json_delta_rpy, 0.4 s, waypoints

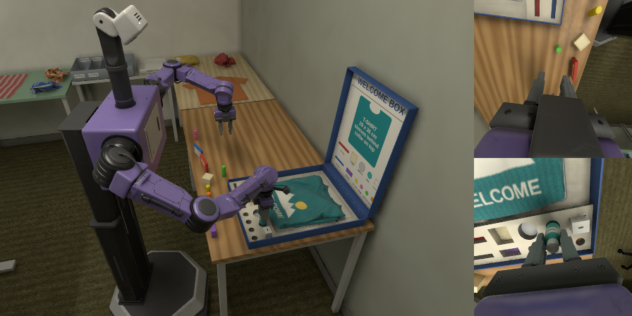R 534 -48 84, 0 0 -100, 24 -97 0, 31. L 372 321 261, 0 0 -100, -99 -16 0, 33. Base. Camera 428 -966 1056, 0 80 -59, 100 0 0

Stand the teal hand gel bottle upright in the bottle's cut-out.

{"right": {"position": {"x": 0.3, "y": 0.0, "z": -4.8}, "rotation": {"roll": 0.0, "pitch": -0.2, "yaw": 0.0}, "grip": 0.30}, "left": {"position": {"x": -0.1, "y": -0.1, "z": 0.0}}, "base": {"forward": 0.1, "left": 0.0, "turn_left": 0.0}}
